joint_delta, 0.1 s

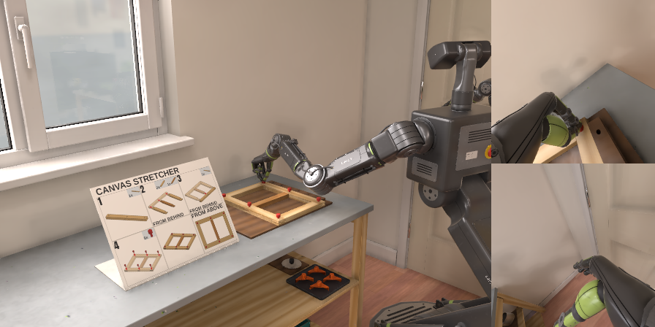R joints 10 61 32 124 78 -89 81, 417 -355 288, 35 71 -61, 80 -57 -21, 96, tips 15 -12 123, 21 106 124, 4 106 125, -13 107 122, -28 104 102. L joints 47 34 -22 69 26 -68 22, 649 401 49, 8 3 -100, -95 -29 -8, 0, tips 13 -41 123, 23 -46 124, 6 -48 124, -10 -42 59, -22 -40 54. Torso joints 294. Base. Camera -1043 1278 712, 86 -41 -30, -43 -90 -2

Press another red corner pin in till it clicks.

R502502497500500501501500 L499506482496509504509501t502487495i500501499m500504499r500500499l501499498 B500500500
